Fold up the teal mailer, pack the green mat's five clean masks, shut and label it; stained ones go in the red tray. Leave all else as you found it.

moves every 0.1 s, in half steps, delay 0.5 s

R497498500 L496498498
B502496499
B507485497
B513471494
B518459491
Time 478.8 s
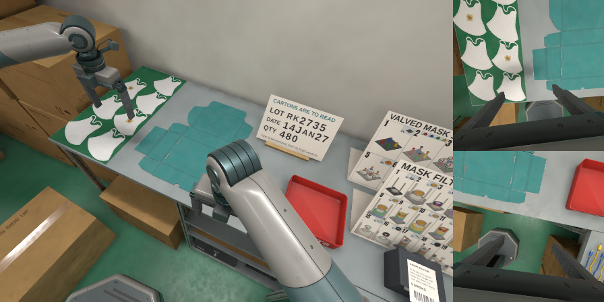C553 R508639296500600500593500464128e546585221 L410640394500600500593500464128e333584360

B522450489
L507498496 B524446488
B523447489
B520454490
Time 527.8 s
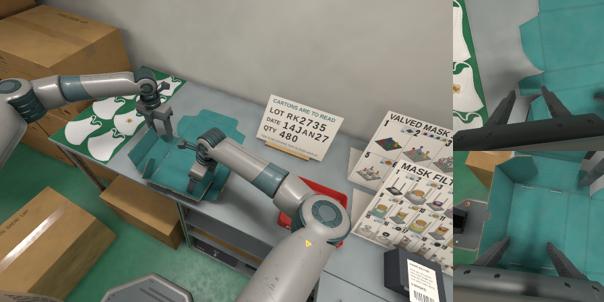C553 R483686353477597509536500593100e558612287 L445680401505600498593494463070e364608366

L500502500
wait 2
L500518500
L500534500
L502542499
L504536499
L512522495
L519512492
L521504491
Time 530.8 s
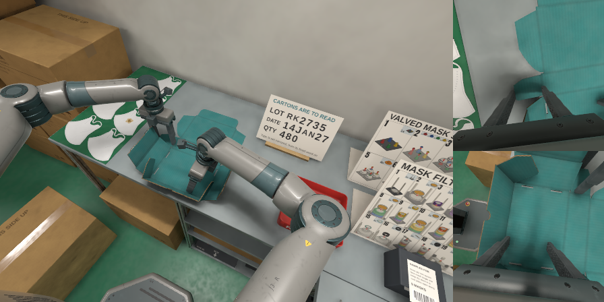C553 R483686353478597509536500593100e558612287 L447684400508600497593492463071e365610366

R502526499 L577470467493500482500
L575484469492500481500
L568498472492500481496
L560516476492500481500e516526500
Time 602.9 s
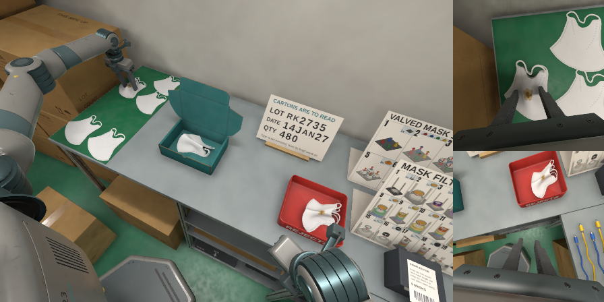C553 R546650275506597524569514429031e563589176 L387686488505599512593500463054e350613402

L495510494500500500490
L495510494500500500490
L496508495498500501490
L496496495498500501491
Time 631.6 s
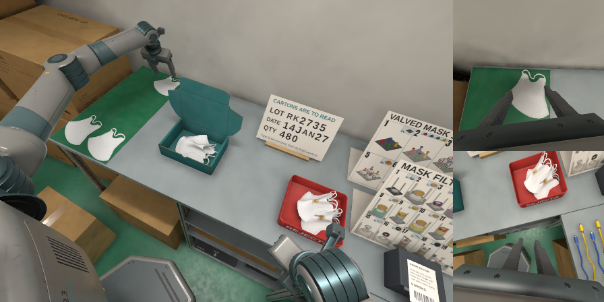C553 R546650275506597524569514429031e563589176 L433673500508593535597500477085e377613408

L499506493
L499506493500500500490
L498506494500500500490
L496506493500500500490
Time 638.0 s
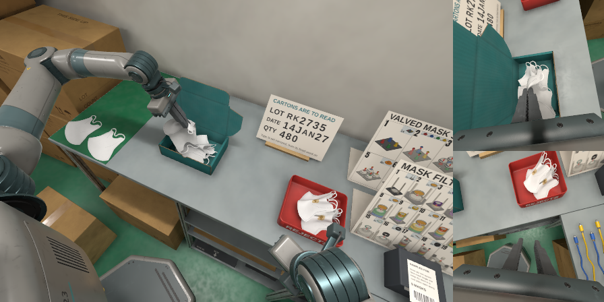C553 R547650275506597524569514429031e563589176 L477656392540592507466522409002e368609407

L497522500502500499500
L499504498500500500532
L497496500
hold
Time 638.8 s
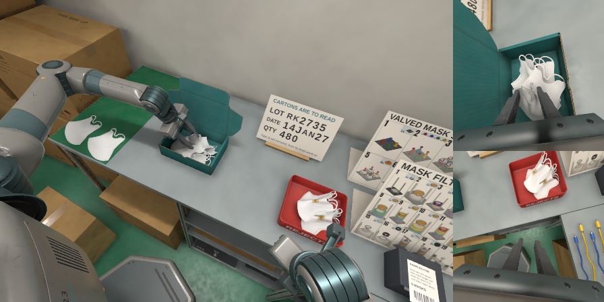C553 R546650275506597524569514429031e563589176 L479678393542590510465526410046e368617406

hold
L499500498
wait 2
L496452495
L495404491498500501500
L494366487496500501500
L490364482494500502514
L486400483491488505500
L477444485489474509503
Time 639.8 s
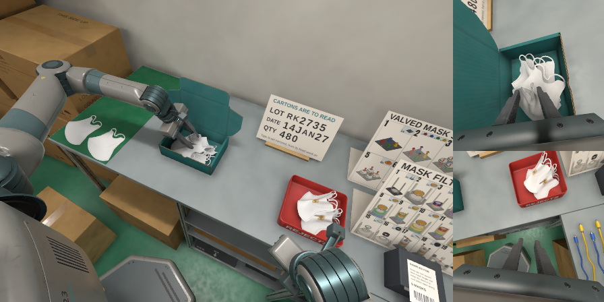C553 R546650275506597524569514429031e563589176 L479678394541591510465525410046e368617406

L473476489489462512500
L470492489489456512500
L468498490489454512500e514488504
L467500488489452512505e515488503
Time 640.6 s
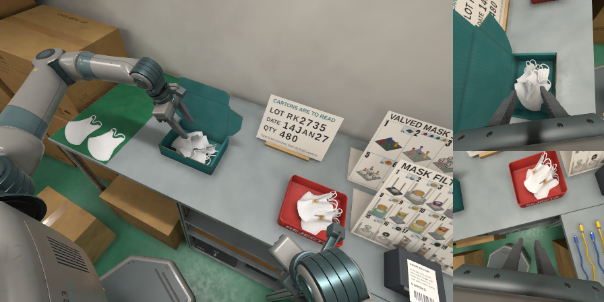C553 R546650275506597524569514429031e563589176 L473655390533594510486515402063e371608407

L469500487487454513500
L469498487487454513500
L469498487487454513500
L469498487487454513505
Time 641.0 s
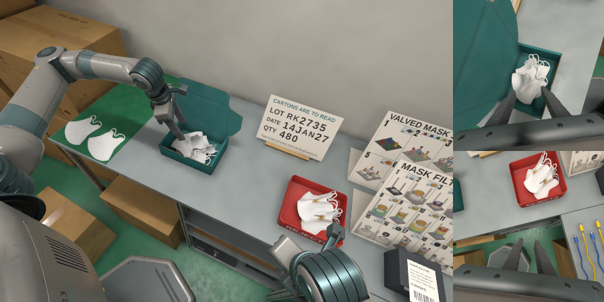C553 R546650275506597524569514429031e563589176 L469655388524596511510508401068e373606408

L469500487487454513500
L469500484487454513500
L469500484487454513500
L469498484487452513505
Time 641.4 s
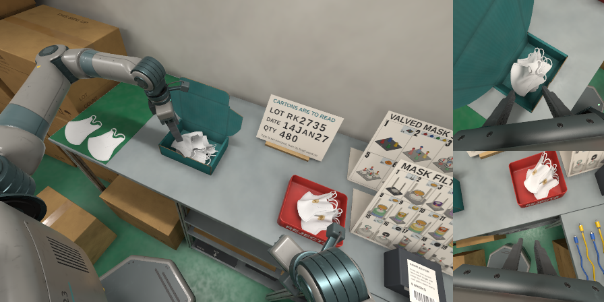C553 R546650275506597524569514429031e563588176 L464656386515598509534503406073e375605408

L470498486487452513500
L471498487489456512500
L478498489492468509500
hold
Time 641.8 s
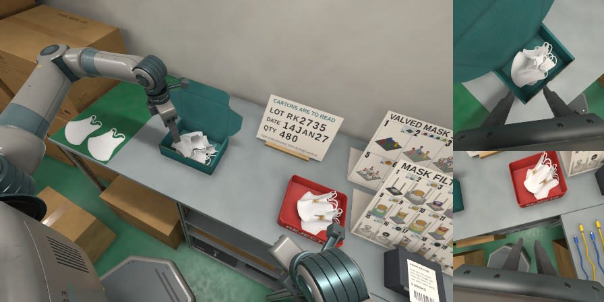C553 R546650275506597524569514429031e563588176 L460656384507600505557500418078e376605408

hold
L497498497500498500503
hold
hold
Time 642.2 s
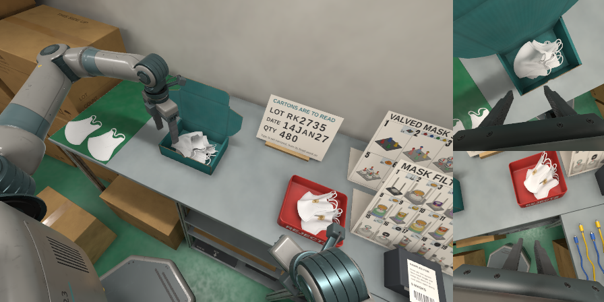C553 R546650275506597524569514429031e563589176 L455656383500600499575500433083e376604408

hold
hold
hold
B499501504
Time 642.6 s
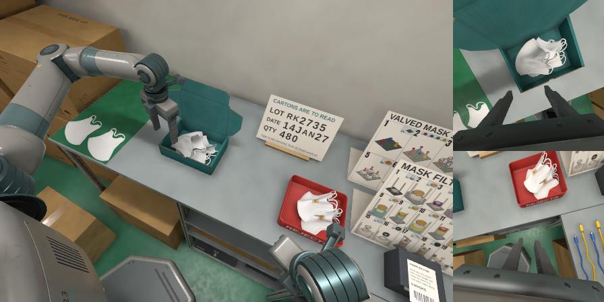C553 R546650275506597524569514429031e563589176 L455656382499600498577500436086e376604408

B498503515
B496507531
B494510547
B491513559
B490515567
B490516570
L499498498500500500500 B490515568
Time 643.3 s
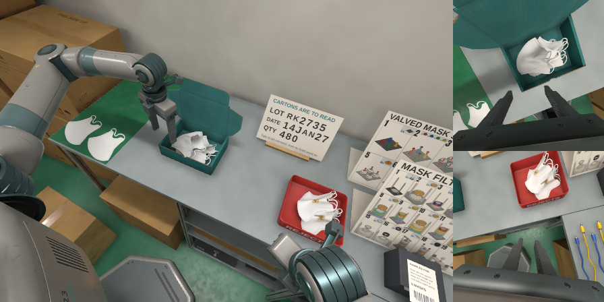C553 R546650277505597525570514430031e563589179 L452656383499600499578500437086e372604407

B491513561
B493511550
B495507536
B498504519
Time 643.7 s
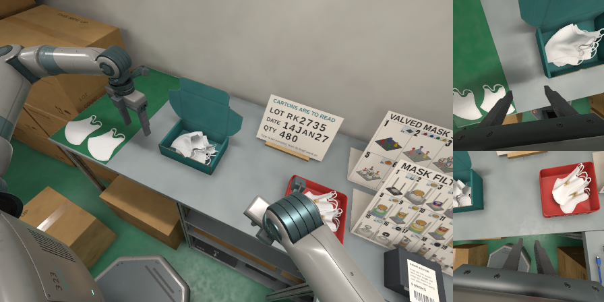C553 R529650304500597525582514444031e566588215 L418656390499600498588500453086e330604397

hold
hold
hold
hold
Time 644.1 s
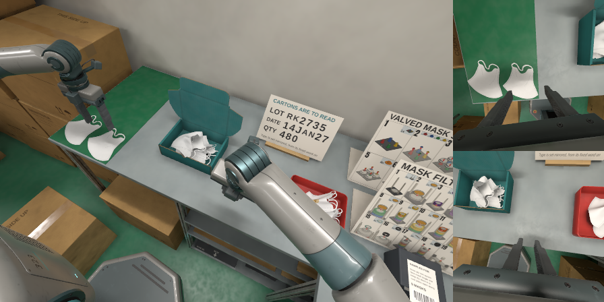C553 R513650324497597525590514458031e563588237 L389656391500600498594500467086e307604387

hold
hold
hold
hold
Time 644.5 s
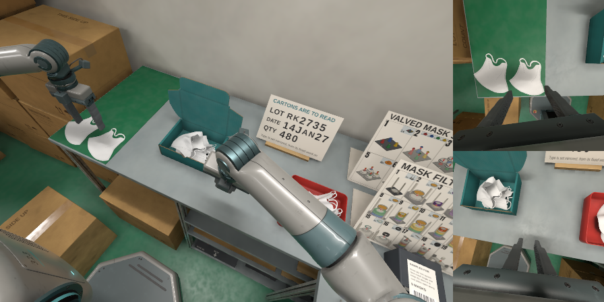C553 R509650328496597524591514460031e562589242 L384656391500600498595500470086e301604384

L500544500
L498592501502500499500
L498632504503500500500
L498642504504500499500
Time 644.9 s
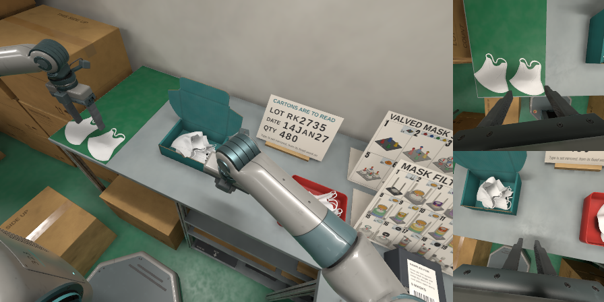C553 R509650327496597525591514461031e562588242 L384656391499600498596500470086e301604384

L498626501
L500600500
L500570497
L500546497
L499526496
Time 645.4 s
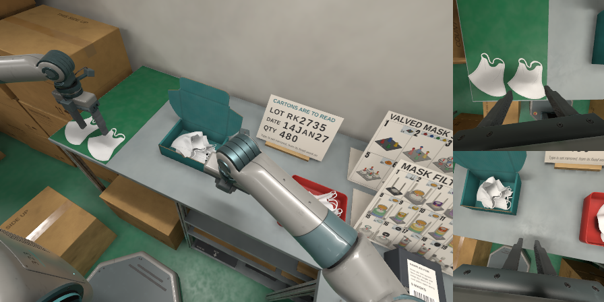C553 R509650327496597525591514461031e562589242 L384666392499600499596500471086e300609384

L497514497502500499487
L498510494500500500500
L498510494500500500490
L496510493498500501490
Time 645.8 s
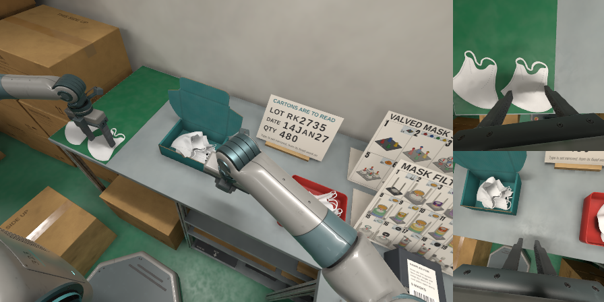C553 R509650327496597525591514461031e562589242 L384685392500600500596500470086e299618383

L496510493498500501490
L495510491498500501490
L495510491500500500490e500498500
L494510492500500500490
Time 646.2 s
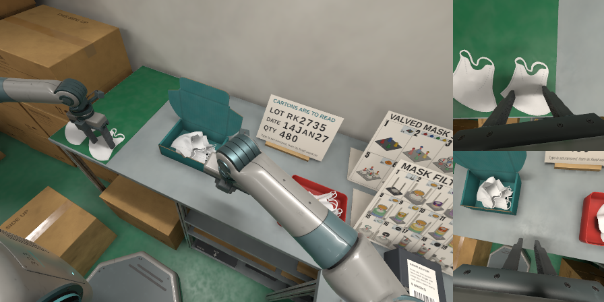C553 R509650327496597525591514461031e562589242 L384686392500600501596500470069e299618383

L494510492500500500490
L495510491498500501490
L495510491498500501490
L495510491498500501490
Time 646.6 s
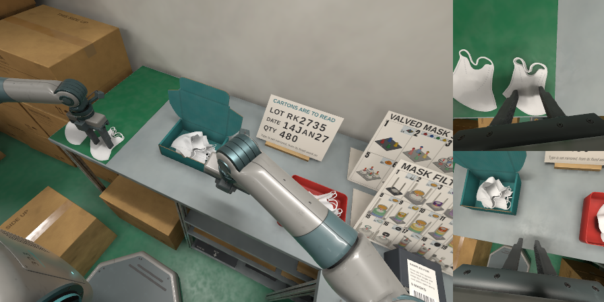C553 R509650327496597525591514461031e562589242 L384686391500600500595500470051e299618383

L495510491498500501490
L494510492498500501490
L495508494498500501490
L496496495500500500490
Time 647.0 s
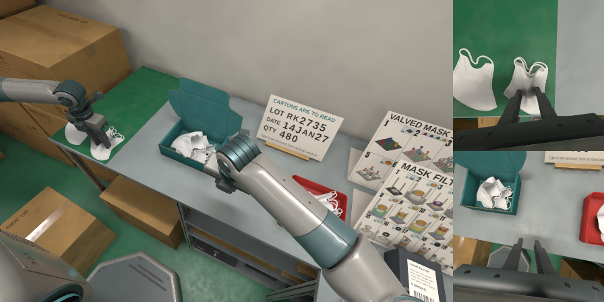C553 R509650327496597525591514461031e562589242 L384686391500600501595500470032e299617383

L496478495500500500493
L497446497500500500495
L499412498
L499382498
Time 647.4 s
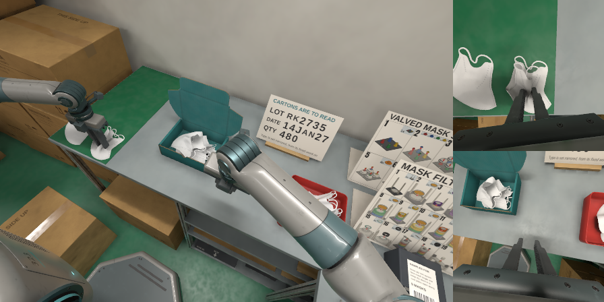C553 R509650327496597525591514461031e562589242 L384686390500600501595500470019e299617383

L499372498
L499402498
L500442497
hold
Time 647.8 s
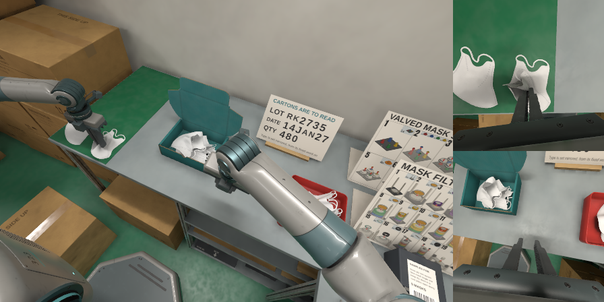C553 R509650328496597525591514461031e562589242 L383682390500600500595500470003e299615383

hold
hold
hold
hold
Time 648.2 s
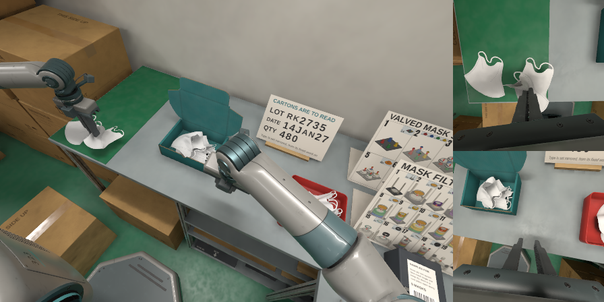C553 R509650327496597525591514461031e562589242 L383665390500600500595500470003e299609383

L499498498
hold
L503496497500502500500
L527478498496514501500
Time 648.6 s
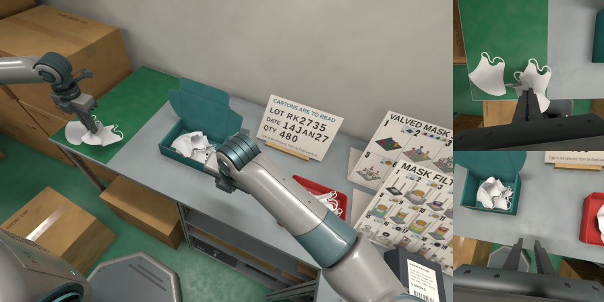C553 R509650327496597525591514461031e562589242 L383664390500600500595500470003e299608384

Re500500503 L556458498494528502500e569478533
L581444500500540503500e593472543
L592440499506546501500e598464540
L594446497512548498500e595474536
L594454497515548496500e592476530
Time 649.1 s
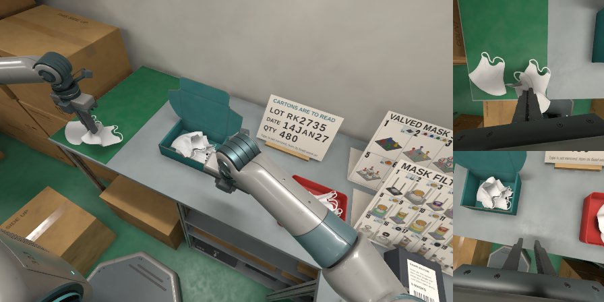C553 R509650327496597525591514461031e562589242 L383663390500600500595500470003e300608384

L594464497515548496500e587482527
L595474499513548497500
L597482498512548498500
L598488499512548498500
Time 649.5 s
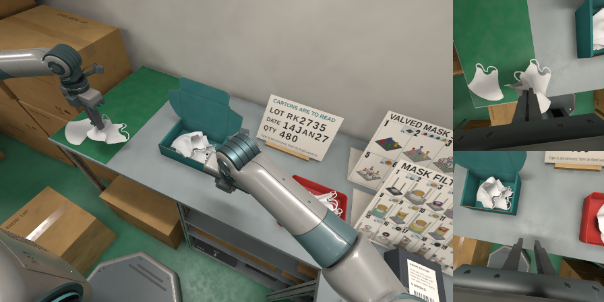C553 R509650328496597525591514461031e562588242 L393657390499600499589501454003e311605389

L598492499510550500500
L597492498509550498500
L597492498509550498500
L598492496509550498500
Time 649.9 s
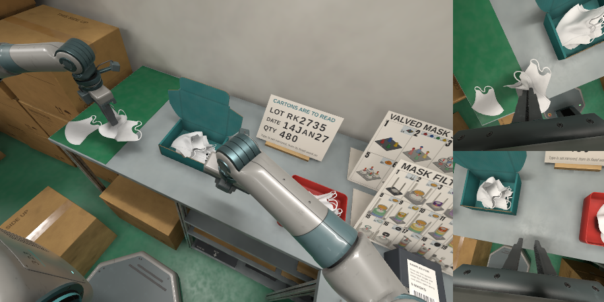C553 R509650327496597525591514461031e562588242 L408651390501600506574504433003e325601394

L600494498509550498500
L600494498509550498500
L600494498510550500500
L598494496510550500500e583492494
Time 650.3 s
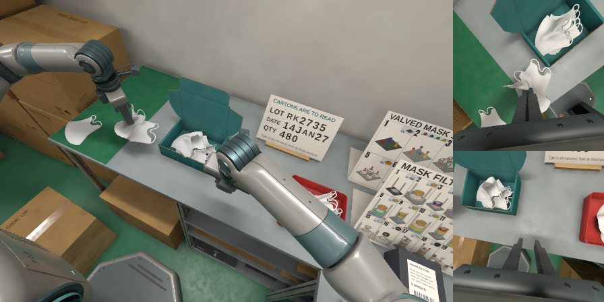C553 R509650327496597525591514461031e562588242 L426649391504599511550508414003e343600397

L598492496510548500500e583490491
L598492496509548498500e579492489
L597494498509548498500e575494487
L597496498509550498500
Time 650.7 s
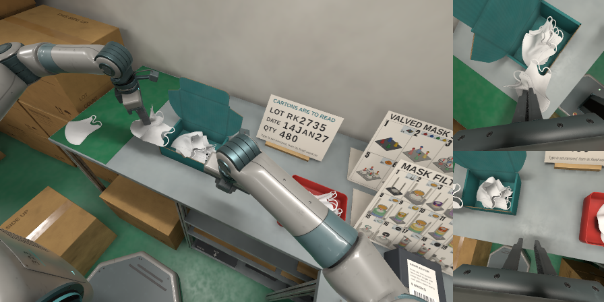C553 R510650327496597525591514461031e562588242 L441648391508599514526512404003e356599397

L598502499510550497500
L597514501512548498500
L588548505513542497500
L573582510513534497500
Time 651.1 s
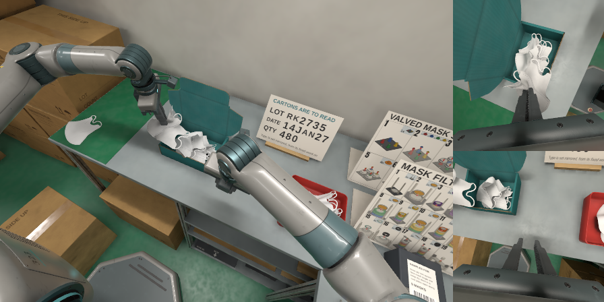C553 R510650327496597525591514461031e562588242 L457647390511598516500516401003e369598395

L551614515512524495500
L531628519509512495500
L513628515506506495500
L503614510505502496500e499564498
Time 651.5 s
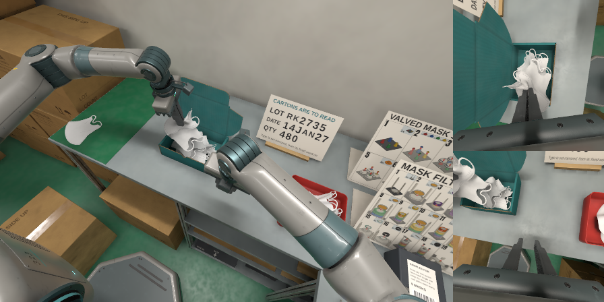C553 R510650327496597525591514461031e562588242 L473648391516597517474521406003e381599393

L498582504e496548498
L498550501503500497527e499528498
L497520500
L497504500500500500540
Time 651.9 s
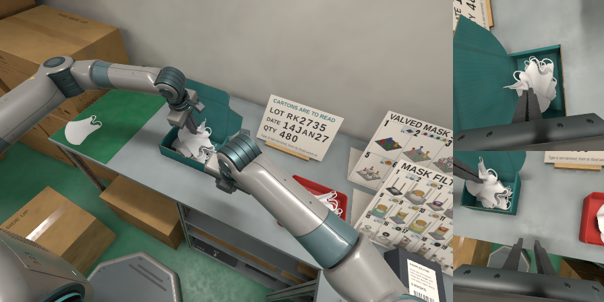C553 R510650327496597525591514461031e562588242 L481663393519596520463526411003e384607392

L497496500500500500516
hold
hold
hold
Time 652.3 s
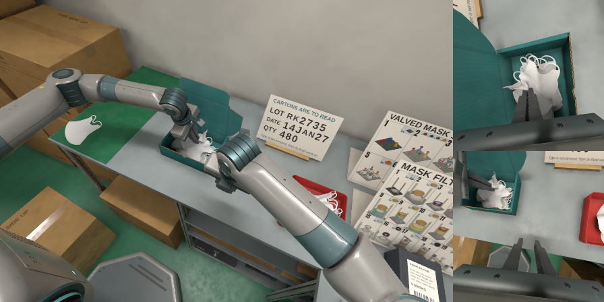C553 R510650327496597525591514461031e562588242 L482678394521595522462529412020e383616392

hold
hold
L494498499
hold
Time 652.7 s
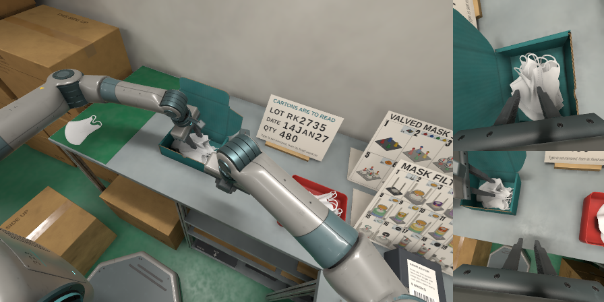C553 R510650327496597525591514461031e562588242 L482678394521595522462529412046e383615392

hold
hold
L497498500
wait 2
L496450495
L494404492497500500500
L493366488496500501500
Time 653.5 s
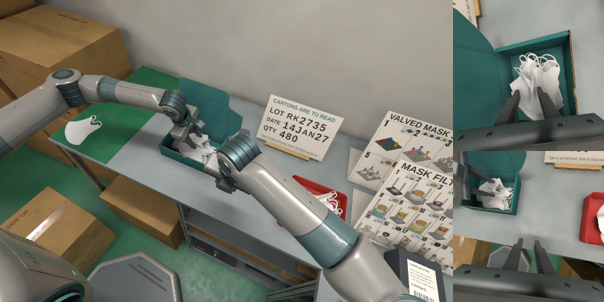C553 R510650327496597525591514461031e562588242 L482678394521595522462529412046e383615392

L483366486493498504514
L450402492491486502500
L412446503491470502503e440470516
L379482514490458500500e410494523
L364498521490454500500e399500522
L359504521490452500500
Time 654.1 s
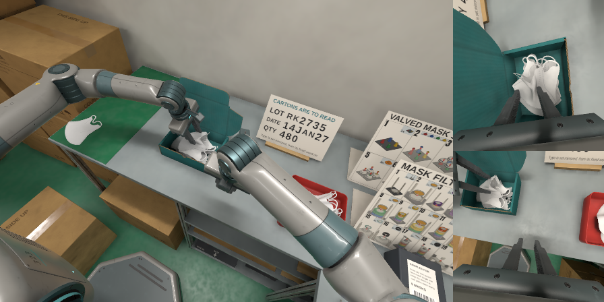C553 R510650327496597525591514461031e562588242 L481668394521595521462528412046e383610393

L360508520490452500504
L360506520488452502500
L360506520488450502500
L360506520488450502500
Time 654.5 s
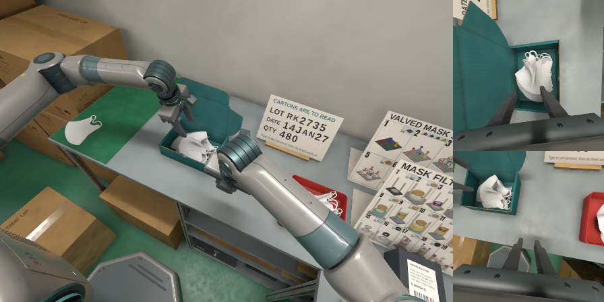C553 R510650327496597525591514461031e562588242 L471656393518596519473524407062e376603394

L359506518491450502504
L360506520491452502500e382504489
L359506518491452502500e381504485
L360506520490452500500e381504479
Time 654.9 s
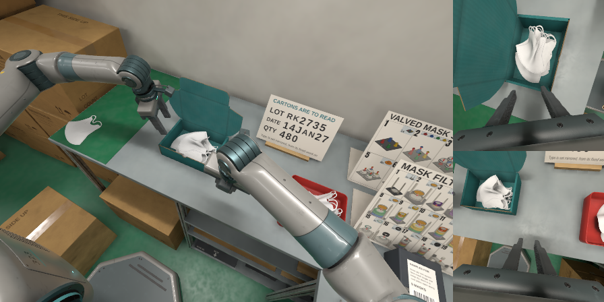C553 R510650327496597525591514461031e562588242 L450657397513597518498519402066e357604397

L360506520490452500504e382504473
L362506518490452500500
L362506518490450500500
L361506517490450500500
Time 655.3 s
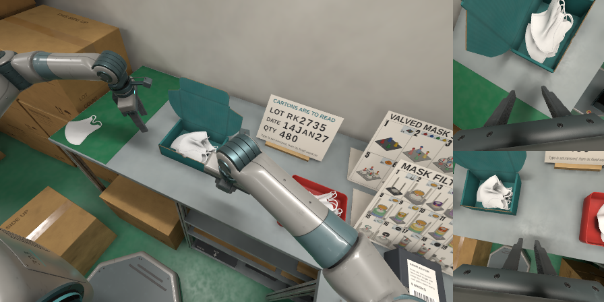C553 R509650327496597525591514461031e562588242 L428658400509598516524513404070e339606396

L362506518488450502505
L362506518491452502500
L363506517491452502500
L363506517491452502500
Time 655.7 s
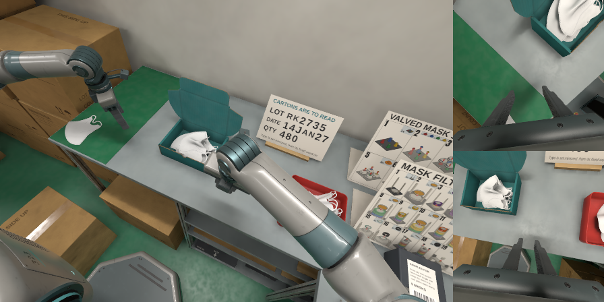C553 R509650327496597525591514461031e562588242 L404659403505599512551508415074e315607391

L363504517490452500504
L363504517490450500500
L371504516490454500500
L404504509494466502500
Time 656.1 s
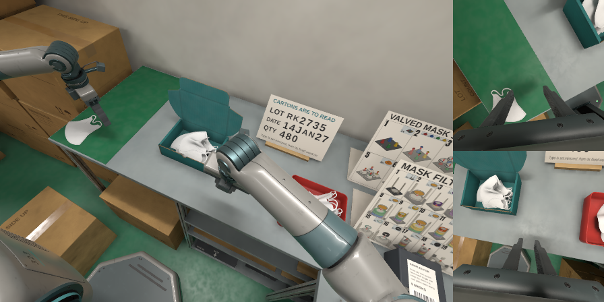C553 R509650327496597525591514461031e562588242 L382661406502600507572504431079e297608382

L444502505
L477500501498492501500
L494498499500496500503
hold
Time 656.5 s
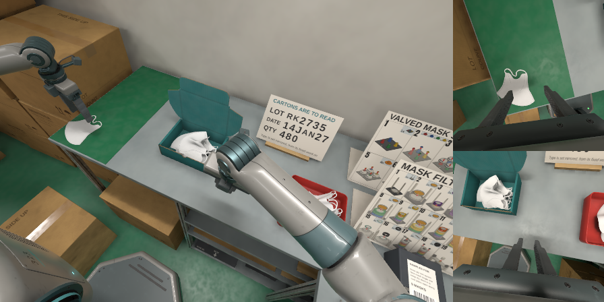C553 R509650327496597525591514461031e562588242 L364662409501600503586501449083e286608375

hold
hold
hold
hold
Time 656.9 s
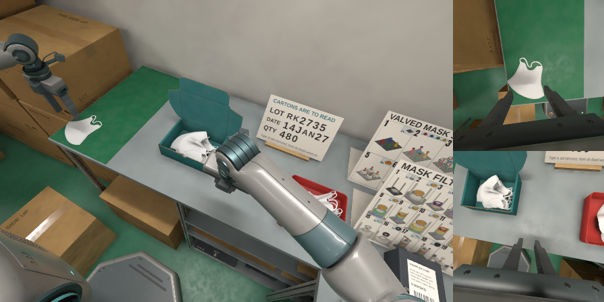C553 R509650327496597525591514461031e562588242 L352662410500600500593500462083e279608369

hold
hold
L503498497
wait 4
L500532500
L498566501e500512500
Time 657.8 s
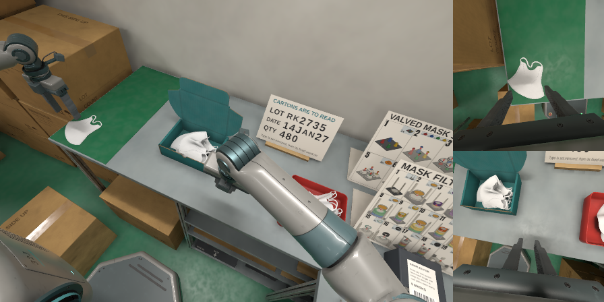C553 R509650328496597525591514461031e562588242 L352662410500600500593500463086e279608368

L500594503e499518498
L498602504
L498596501
L498582501
L499562498
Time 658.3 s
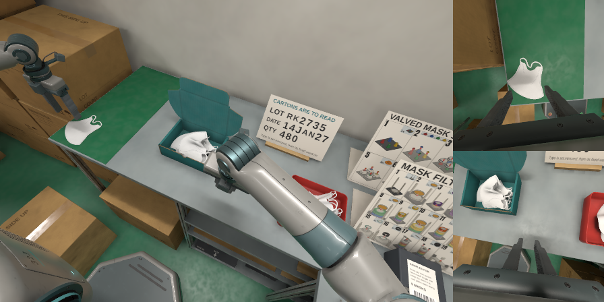C553 R509650327496597525591514461031e562588242 L352664410500600500593500463086e279609369

L500544497
L500526497
L499514496500500500486
hold
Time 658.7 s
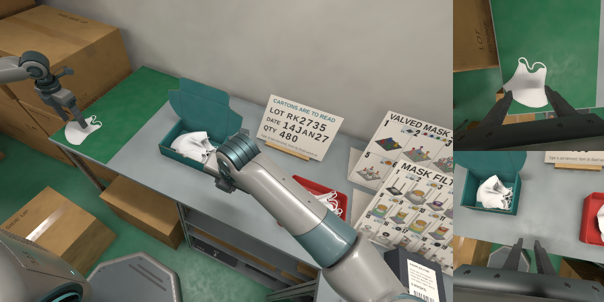C553 R509650328496597525591514461031e562588242 L352678411500600500593500463086e278611368

L498510494500500500490
L499510493500502500490
L498510491500502500490
L496510493498500501490
